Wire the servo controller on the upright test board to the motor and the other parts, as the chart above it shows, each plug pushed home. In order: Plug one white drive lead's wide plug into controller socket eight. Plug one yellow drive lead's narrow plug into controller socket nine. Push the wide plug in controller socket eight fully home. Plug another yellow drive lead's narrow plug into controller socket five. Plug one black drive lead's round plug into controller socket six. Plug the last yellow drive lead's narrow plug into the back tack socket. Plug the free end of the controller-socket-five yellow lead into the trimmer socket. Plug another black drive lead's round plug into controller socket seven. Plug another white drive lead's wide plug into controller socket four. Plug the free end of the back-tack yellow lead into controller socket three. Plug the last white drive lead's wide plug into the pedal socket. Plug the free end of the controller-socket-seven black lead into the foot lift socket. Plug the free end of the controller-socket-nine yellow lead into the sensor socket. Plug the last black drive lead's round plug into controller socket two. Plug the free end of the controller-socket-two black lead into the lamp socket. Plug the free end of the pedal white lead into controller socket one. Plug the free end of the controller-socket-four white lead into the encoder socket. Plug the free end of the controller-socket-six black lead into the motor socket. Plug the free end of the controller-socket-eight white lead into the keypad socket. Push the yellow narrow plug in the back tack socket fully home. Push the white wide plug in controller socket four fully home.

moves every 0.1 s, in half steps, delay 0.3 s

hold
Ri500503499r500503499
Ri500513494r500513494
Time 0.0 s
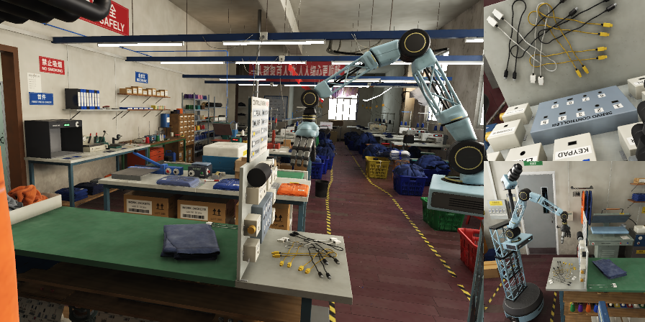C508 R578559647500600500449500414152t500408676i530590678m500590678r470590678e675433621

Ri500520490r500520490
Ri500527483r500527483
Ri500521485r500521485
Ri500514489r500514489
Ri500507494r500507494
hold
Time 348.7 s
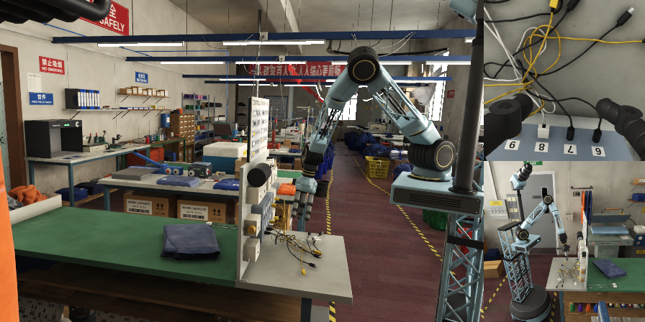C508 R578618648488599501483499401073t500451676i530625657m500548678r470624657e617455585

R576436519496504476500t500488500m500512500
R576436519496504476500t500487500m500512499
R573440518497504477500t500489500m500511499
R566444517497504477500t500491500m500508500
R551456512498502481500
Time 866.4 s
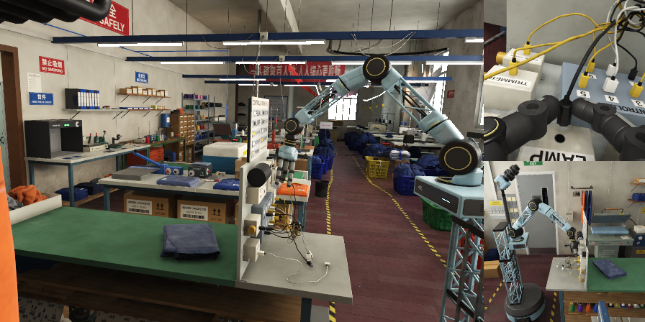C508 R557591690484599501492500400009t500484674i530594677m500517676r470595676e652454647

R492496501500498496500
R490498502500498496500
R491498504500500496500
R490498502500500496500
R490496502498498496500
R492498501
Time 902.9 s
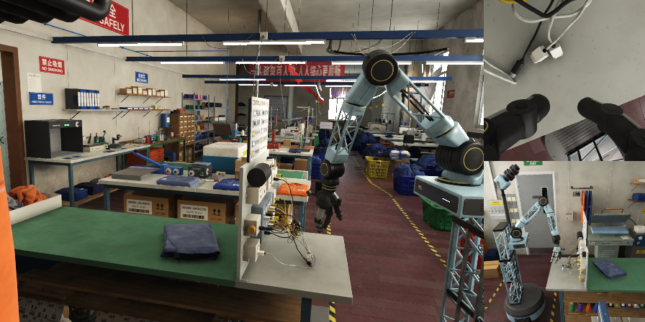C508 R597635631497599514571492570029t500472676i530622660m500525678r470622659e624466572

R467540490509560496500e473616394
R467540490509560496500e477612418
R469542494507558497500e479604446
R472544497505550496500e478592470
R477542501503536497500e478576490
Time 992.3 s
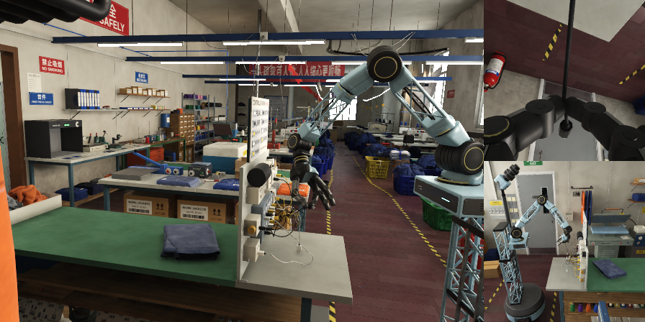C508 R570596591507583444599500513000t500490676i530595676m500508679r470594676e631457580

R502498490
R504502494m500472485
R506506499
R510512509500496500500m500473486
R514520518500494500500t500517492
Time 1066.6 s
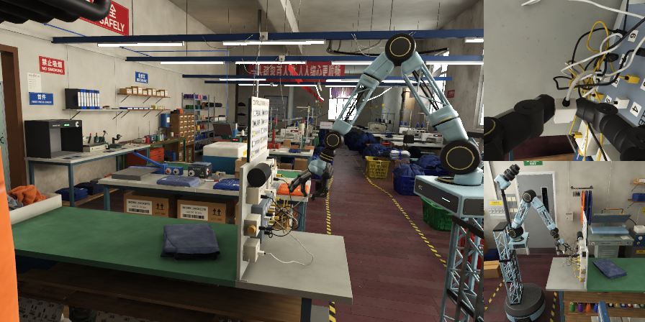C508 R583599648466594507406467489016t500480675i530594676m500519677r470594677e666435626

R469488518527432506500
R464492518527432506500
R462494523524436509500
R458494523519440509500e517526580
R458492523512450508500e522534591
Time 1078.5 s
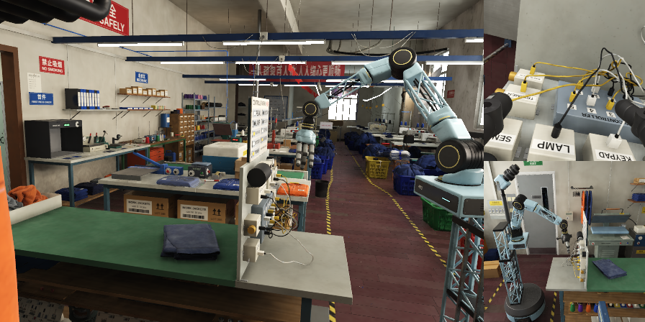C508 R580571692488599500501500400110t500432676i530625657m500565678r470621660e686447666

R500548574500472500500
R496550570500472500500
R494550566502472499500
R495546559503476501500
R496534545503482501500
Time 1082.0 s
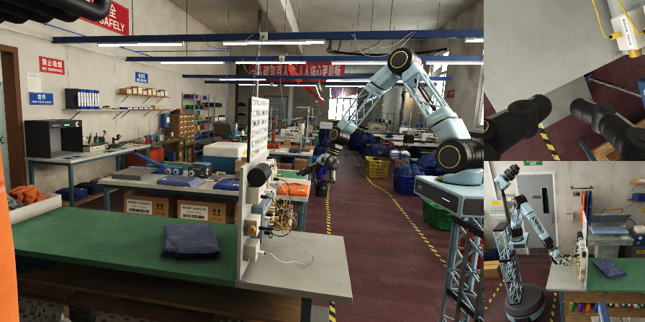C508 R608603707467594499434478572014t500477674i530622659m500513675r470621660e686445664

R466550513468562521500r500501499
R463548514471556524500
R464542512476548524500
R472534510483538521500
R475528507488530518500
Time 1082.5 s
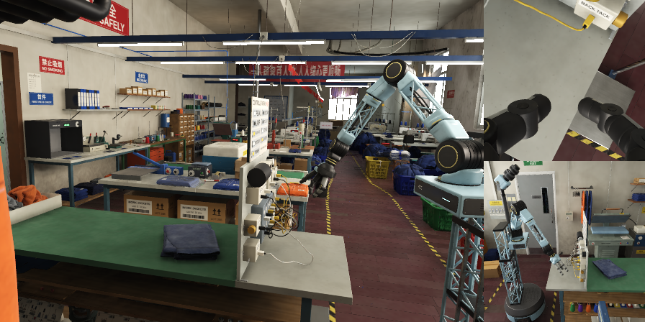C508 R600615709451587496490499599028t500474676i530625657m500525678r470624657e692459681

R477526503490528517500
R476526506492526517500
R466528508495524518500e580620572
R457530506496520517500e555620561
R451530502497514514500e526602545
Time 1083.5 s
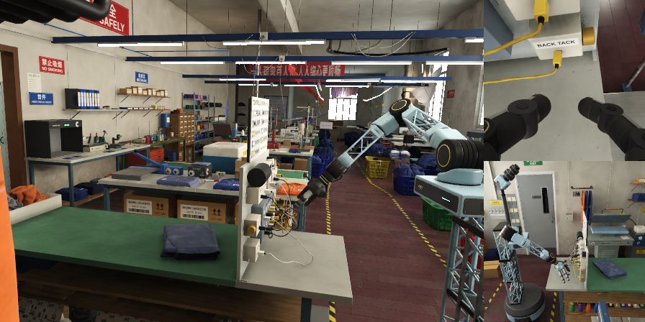C508 R580632712431572508530518594028t500474676i530625657m500525678r470625657e715506712

R456528500501506508500e491576515
R460526502501506508500e490570511
R470518500501504506500e497554508
R480512500e498540505
Re503520503
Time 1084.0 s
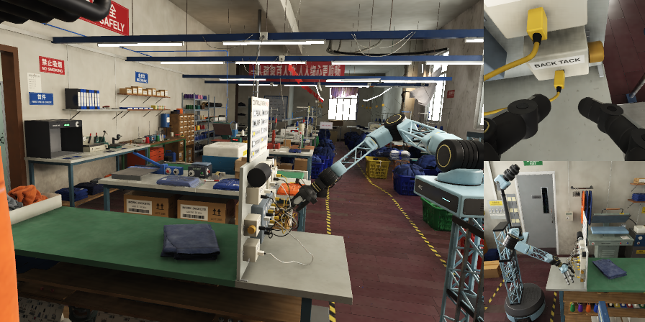C508 R568639713427568511533520592028t500474676i530625657m500525678r470625657e711524716

hold
R500498500
hold
hold
hold
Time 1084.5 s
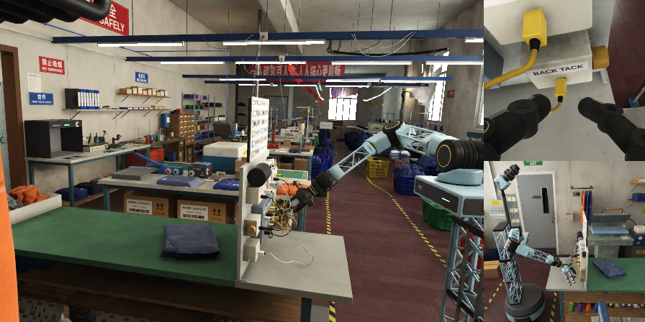C508 R565641713426567512534521592028t500474676i530625657m500525678r470625657e711529717

R499500498
R499498498
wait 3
R493506499m500498499
R488514499501500497500m500499499
R482520499500500496500m500499500
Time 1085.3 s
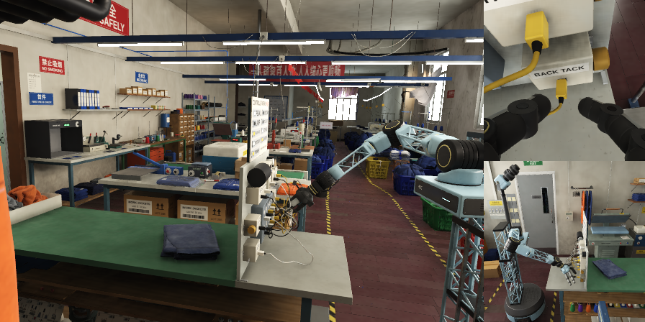C508 R565640713426567512534521592028t500474676i530625657m500525678r470625657e711529717

R480520500500500496500
R480522498500500496500
R482522499502500495500
R484518498
R489514500501500497500
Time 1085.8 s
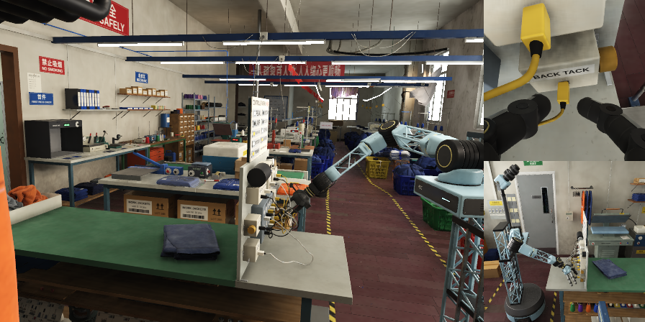C508 R561646713428569512534520592027t500474676i530625657m500524678r470625657e703529716

R492514501
R491512500
R491510500
R494508501
hold
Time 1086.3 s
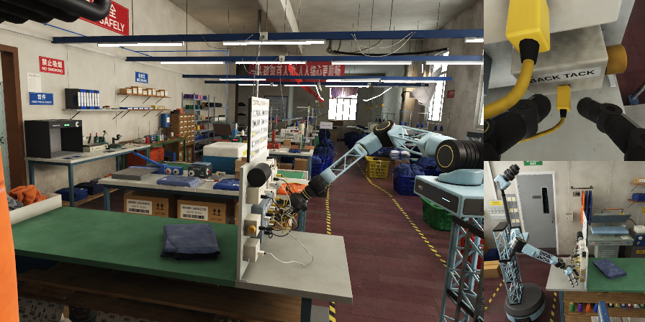C508 R558650712430570512534518592027t500474676i530625657m500524678r470625657e698530715

hold
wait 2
Rt500503500m500496500
Rt500504500m500495500
Rt500504500m500495500
Rt500504500m500495500
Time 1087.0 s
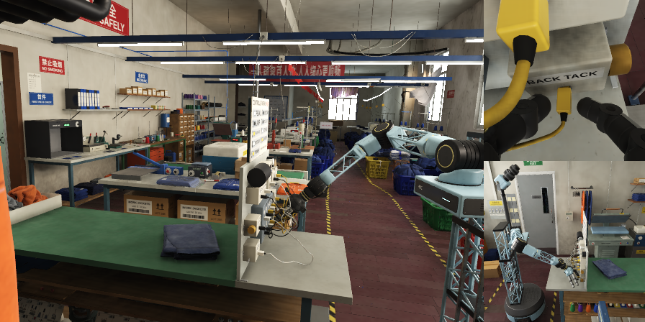C508 R557651713430570512534518592027t500474676i530625657m500524678r470625657e696532715

Rt500504500m500495500
Rt500504501m500495500
Rt500504500m500499499
Rt500505500m500500499
Rt500503499i500499501m500493498
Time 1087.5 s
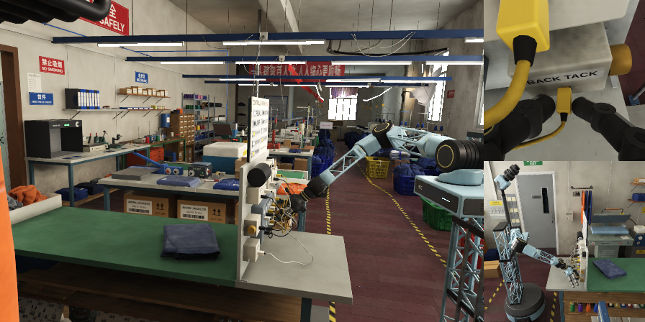C508 R557651713430570512534518592015t500479675i530625657m500517678r470625657e696532715

Rt500511496i500495504m500479492r500494505
Rt500518491i500493506m500467484r500493506
Rt500521489i500493506m500465481r500492506
Rt500522490i500492506r500492506
Rt500521490i500492506r500492506
R500500500501496502500i500492506r500492505
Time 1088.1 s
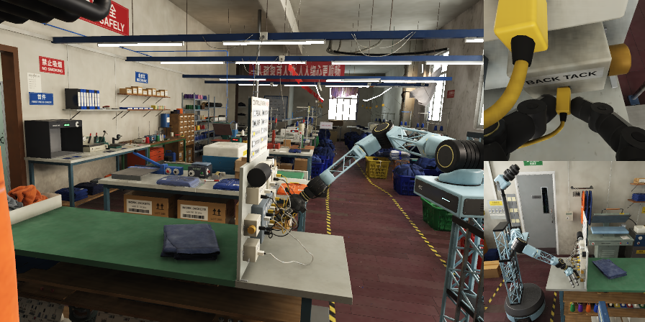C508 R557651713430570512534518592008t500483675i530620661m500514678r470619661e696532715

R499500503502490504500i500492505r500492505
R500500504502488505500i500492505r500492505
R498500505502488505500i500494504r500492505
R496500506502490504500i500493504r500492505
R493500505499492503500i500496502r500493504
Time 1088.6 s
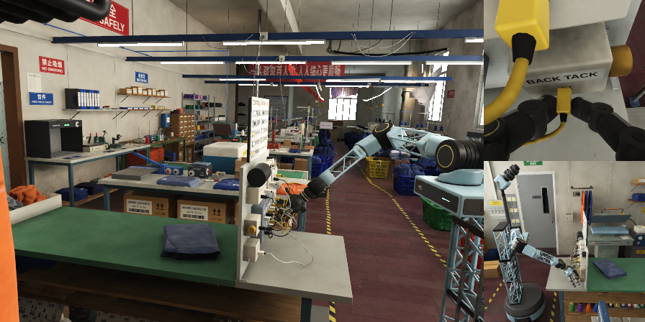C508 R557651713428569510530518594008t500483675i530607670m500514678r470607670e698533715

R491500504
R489500505501498502500i500498501m500466482
R488498503
hold
hold
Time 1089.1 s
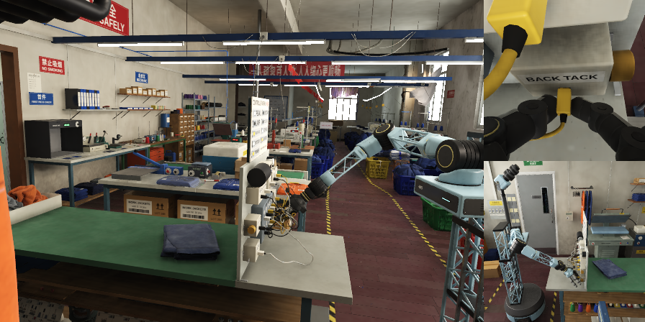C508 R556652713426567505523518596008t500483675i530600674m500514678r470597676e698534716

hold
R491498504
R488498503
R486498504
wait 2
R493498503
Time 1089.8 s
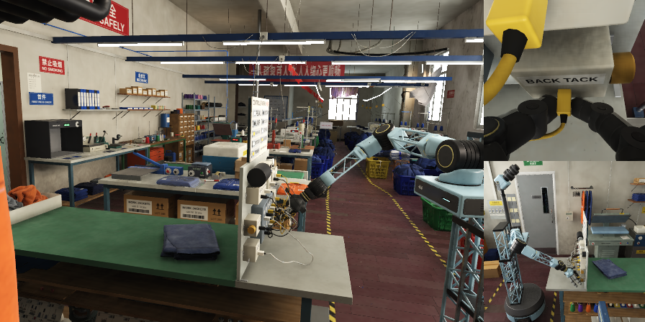C508 R556652714426567505523518596008t500484675i530599675m500514678r470597676e698534715

R496498502t500520491i500499500
R498498501t500513494i500506496m500476488r500507496
Rt500500499i500515491m500494497r500519488
Rt500491501i500519488m500508500r500521487
Rt500490501i500518488m500510500r500518488
Rt500491501i500513490m500510501r500512491
Rt500495501m500505501
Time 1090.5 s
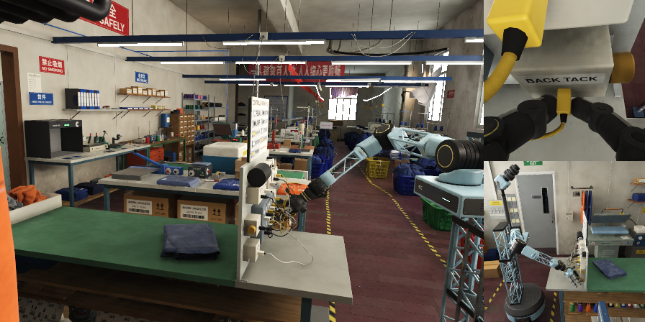C508 R556652714426567506523517596009t500483675i530605671m500515678r470604672e699534716

Rt500497500m500501500
hold
R502496499t500499500
R506492499t500501500
R511486500
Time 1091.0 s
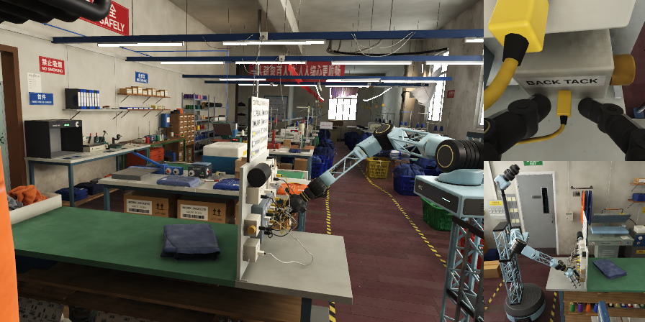C508 R556651714426567505523518596028t500473676i530624658m500525678r470624658e698534716

R513482499
R516478497
R519476498
R521474497
R522474499
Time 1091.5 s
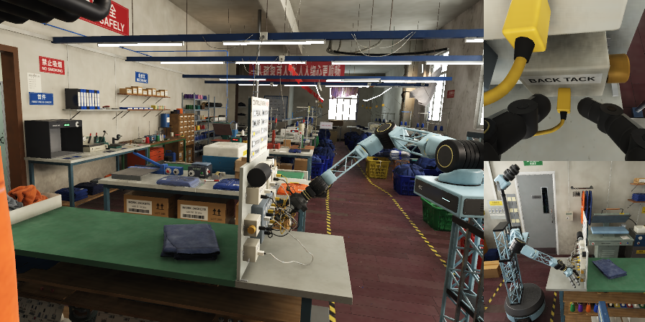C508 R558648714426567506523517596028t500474676i530624657m500524678r470625657e701531716

R518478496
R514482498
R508490499
hold
R500500500
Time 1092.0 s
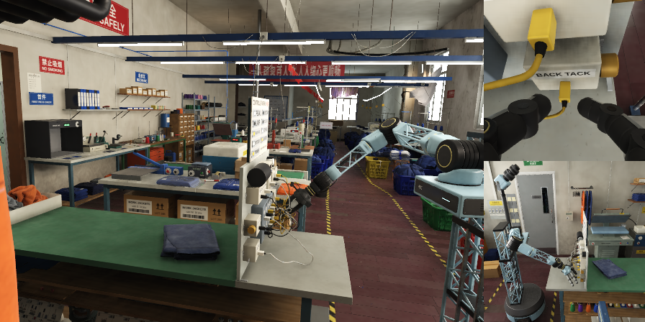C508 R563642713426567506523517596027t500474676i530624657m500524678r470625657e707525716

hold
hold
R507496501
R518490501
R533480501
R544474500
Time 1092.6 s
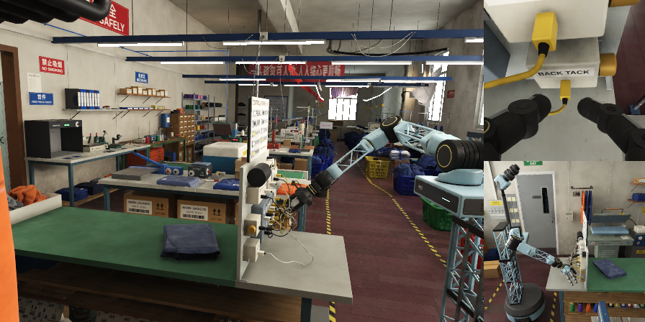C508 R565641713426567505523517596027t500474676i530624657m500524678r470625657e707524716

R551470502
R553468501
R553466501
R549460502
R540446502500502500500
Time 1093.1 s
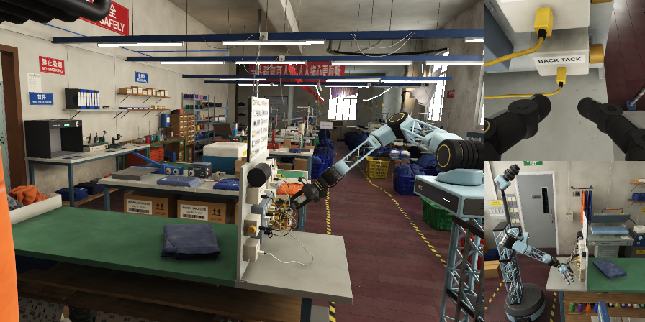C508 R576634713426567506523517596027t500474676i530624657m500524678r470625657e719517715

R528430503
R517414504499502498500
R510404502499502498500
R506400504500504500500
R504402505
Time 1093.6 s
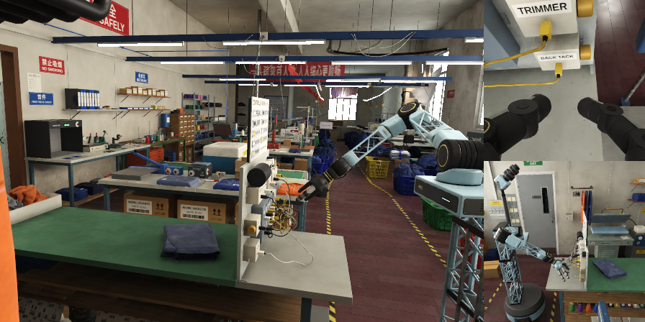C508 R586618714426567507525517595027t500474676i530624657m500524678r470625657e727499710

R498410505500502500500
R486422502500502500500
R470440500
R458456503
R446464502
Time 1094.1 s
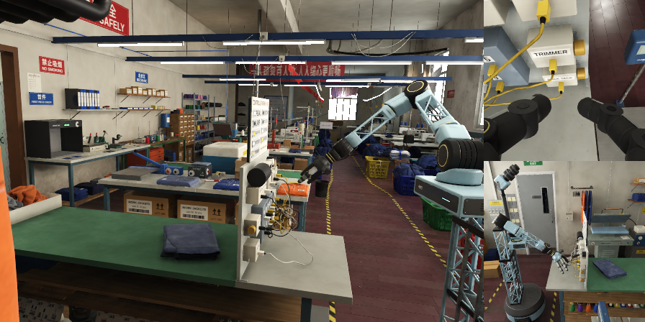C508 R586595715426567509527517595027t500474676i530624657m500524678r470625657e727478700

R444468503
R448468501500500500500
R452472501
R463478501
R476486500
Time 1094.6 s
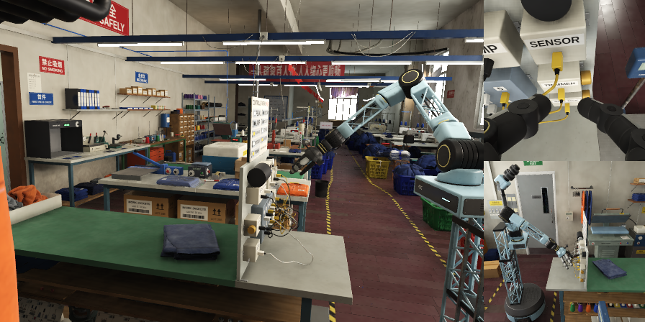C508 R574584716426567509528517595027t500474676i530624657m500524678r470625657e714466691

R489492500
hold
R500500500
hold
hold
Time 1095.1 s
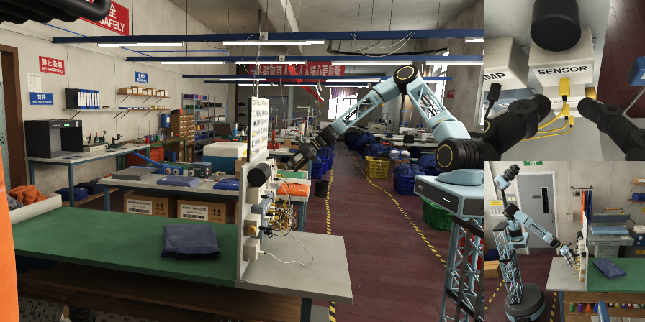C508 R567580716426567509528518594027t500474676i530624657m500524678r470625657e705461686

hold
R504498489502500499500t500496500m500504500
R507494477504498498500t500492500m500507500
R514486457505496496500t500489500m500510500
R517482440508496494500t500488500m500511500
R518480427510494493500t500488500m500512500
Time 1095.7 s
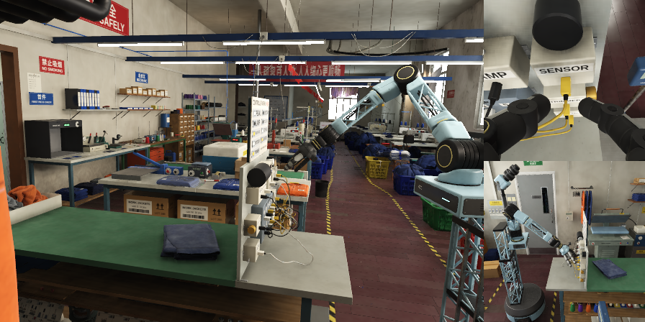C508 R568579714427567510527516595034t500471676i530624657m500528678r470625657e706460686

R515484424510494493500t500488500m500512500
R505490426508496494500t500488500m500511500
R494498426507498495500t500490500m500509500e483480477
R483504427e477492488
R477508427504498498500e470498491
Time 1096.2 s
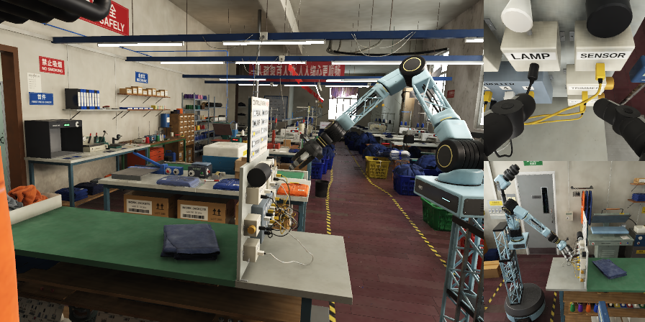C508 R571575696430570513524507597068t500454676i530624657m500545678r470625657e706450676

R473508429504498498500e466502491
R473508429504500498500
R476508434504500498500
R478508440504500498500
R484504454504500498500
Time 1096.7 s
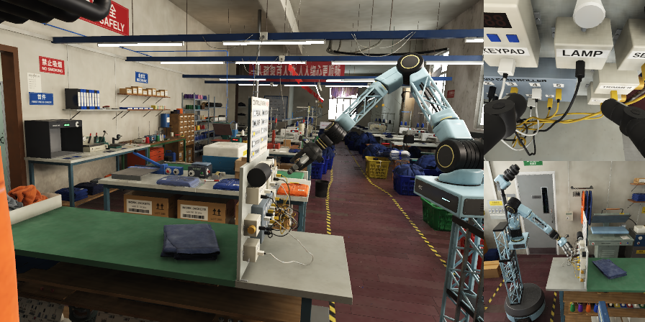C508 R566577677431571515523503597079t500448676i530624657m500550678r470625657e699450673

R489502470
R496502486
hold
R500500500
hold
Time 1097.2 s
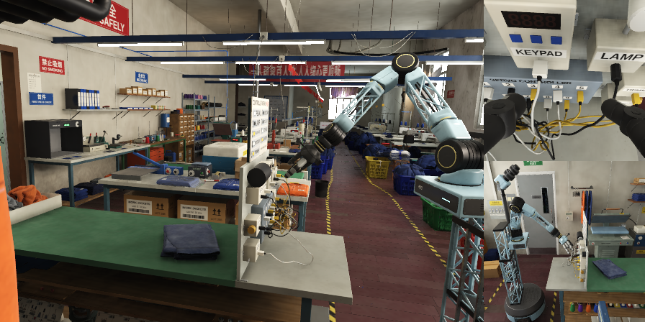C508 R562578666432571517524500597079t500448676i530624657m500550678r470625657e692449671

Rt500498500m500502500
R503500503499508498500t500495500m500505500
R507498506498516495500t500492500m500508500
R509498505493526490500t500489500m500510500
R510498509490534487500t500488500m500511500
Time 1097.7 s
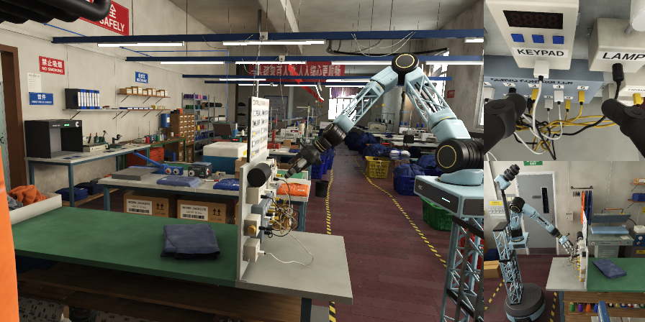C508 R562578666432571517524500597081t500447676i530624657m500551678r470625657e692449671

R514498511489538485500t500488500m500512500e462462427
R515498513487538486500t500487500m500512500e471474443
R515498513487538486500t500488500m500511500e481490471
R515498515485542485500t500493500m500511500e487502495
R517500514480546485500t500488500m500511500e489508509
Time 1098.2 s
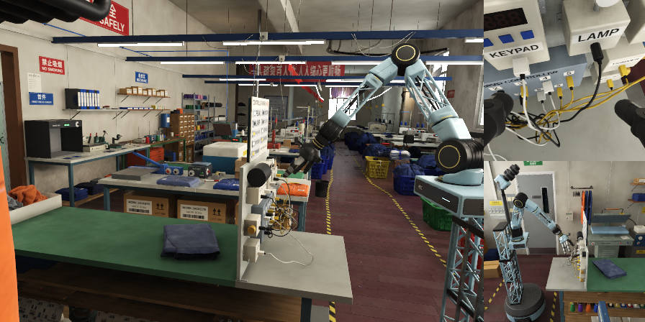C508 R565578669445579528550504587112t500432676i530624657m500567678r470625657e685441657

R518500516479548487500t500491501m500510500e492512517
R519500518478548490500
R521500517477548493500t500494499
R519502518477546493500t500496499
R516510517481540495500
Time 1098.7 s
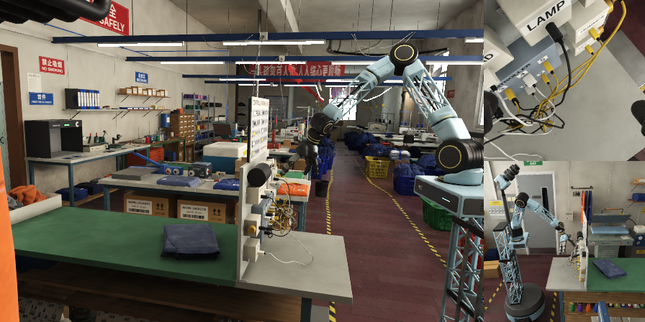C508 R571578674469590531584510554146t500416677i530624657m500585678r470625657e682442656

R514520516484532498500
R508536509488520499500
R502548505496510500500
R499556503
R497556499500500500500
